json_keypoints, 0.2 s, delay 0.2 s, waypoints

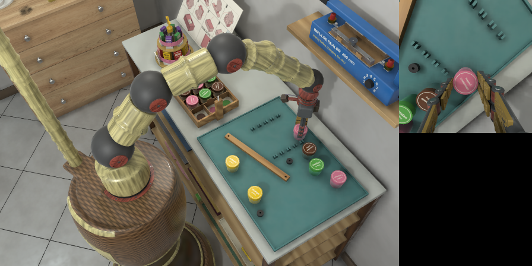R 641 -344 891, 0 0 -100, 91 40 0, 52. Base. Camera -272 -652 2199, 42 40 -82, 60 -80 -8
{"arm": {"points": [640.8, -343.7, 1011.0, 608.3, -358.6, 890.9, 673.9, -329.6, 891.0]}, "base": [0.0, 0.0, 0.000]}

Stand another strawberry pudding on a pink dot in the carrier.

{"arm": {"points": [641.0, -344.5, 1021.7, 610.0, -358.9, 901.6, 672.9, -331.2, 901.7]}, "base": [0.0, -0.1, 0.000]}
